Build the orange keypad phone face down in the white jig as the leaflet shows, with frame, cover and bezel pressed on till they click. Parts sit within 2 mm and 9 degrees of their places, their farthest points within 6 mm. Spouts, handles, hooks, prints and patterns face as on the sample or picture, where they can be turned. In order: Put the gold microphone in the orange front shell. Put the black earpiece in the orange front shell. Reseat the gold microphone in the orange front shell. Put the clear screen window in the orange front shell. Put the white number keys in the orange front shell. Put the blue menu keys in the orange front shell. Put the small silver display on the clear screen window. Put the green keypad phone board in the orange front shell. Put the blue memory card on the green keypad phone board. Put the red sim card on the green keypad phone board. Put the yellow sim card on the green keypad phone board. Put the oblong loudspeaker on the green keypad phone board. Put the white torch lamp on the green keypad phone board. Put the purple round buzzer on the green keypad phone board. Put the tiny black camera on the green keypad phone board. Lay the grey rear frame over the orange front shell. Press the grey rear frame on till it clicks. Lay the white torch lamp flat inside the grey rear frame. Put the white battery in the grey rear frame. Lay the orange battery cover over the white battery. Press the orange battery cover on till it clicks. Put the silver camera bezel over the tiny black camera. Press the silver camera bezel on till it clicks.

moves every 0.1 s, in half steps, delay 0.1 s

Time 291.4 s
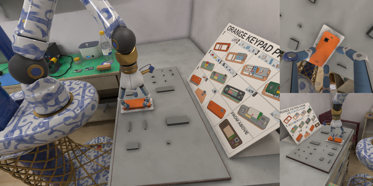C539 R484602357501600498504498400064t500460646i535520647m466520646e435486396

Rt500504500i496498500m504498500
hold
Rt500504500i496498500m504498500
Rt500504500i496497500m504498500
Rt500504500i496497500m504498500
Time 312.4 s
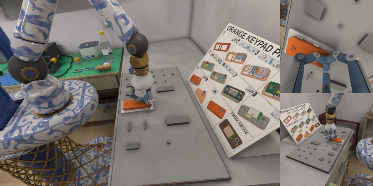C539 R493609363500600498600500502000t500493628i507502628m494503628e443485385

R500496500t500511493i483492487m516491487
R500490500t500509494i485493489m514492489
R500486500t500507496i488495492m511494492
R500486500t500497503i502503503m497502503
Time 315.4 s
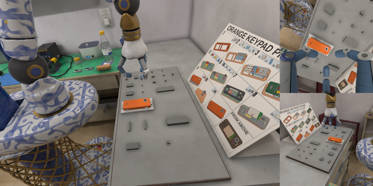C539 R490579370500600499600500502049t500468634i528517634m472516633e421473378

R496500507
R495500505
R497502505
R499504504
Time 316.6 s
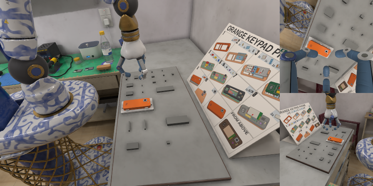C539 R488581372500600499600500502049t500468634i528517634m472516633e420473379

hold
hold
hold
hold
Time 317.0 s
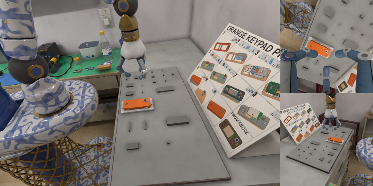C539 R488581372500600499600500502049t500468634i528517634m472516633e420473379

done
